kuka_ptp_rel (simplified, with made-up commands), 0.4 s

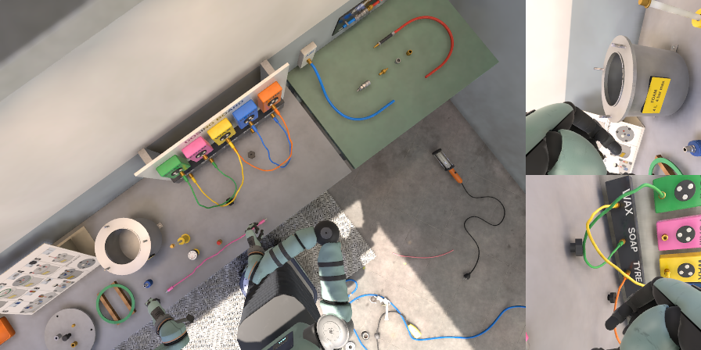R joints 73 52 -75 126 88 -145 128, 460 -203 135, 5 -56 -83, 100 2 5, 13, tips 13 21 104, 13 57 105, 5 36 63. L joints 119 75 -109 132 88 -105 107, 465 279 247, 6 56 -83, -100 2 -5, 13, tips 13 -21 105, 13 -58 105, 5 -36 62. Torso joints 244. Base. Camera 561 -317 1323, 6 -3 -100, -59 -81 -1

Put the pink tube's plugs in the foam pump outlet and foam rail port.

R: PTP_REL {A1 -3.15, A2 -1.50, A3 -0.82, A4 -2.13, A5 -6.24, A6 2.96, A7 -2.54}
L: PTP_REL {A1 -11.62, A2 -6.48, A3 -3.61, A4 -1.67, A5 -12.74, A6 0.95, A7 9.35}
L: GRIP(13.4)
